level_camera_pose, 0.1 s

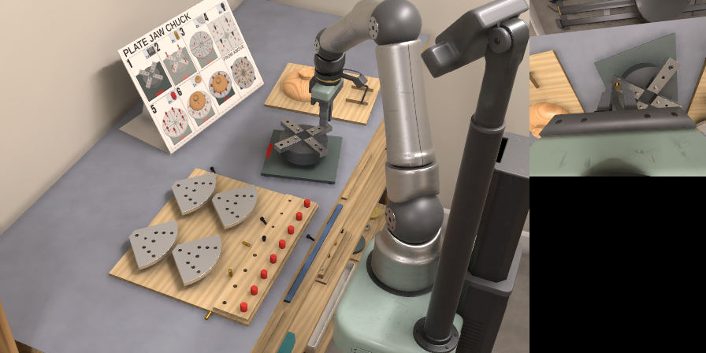R 161 1107 1540, 0 100 0, -42 0 -91, 17. Base. Camera 1205, 0 65 76, 100 0 0
R540777635500600500458500409017 B500500500

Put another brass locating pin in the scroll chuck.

R538772630500600500458500409017
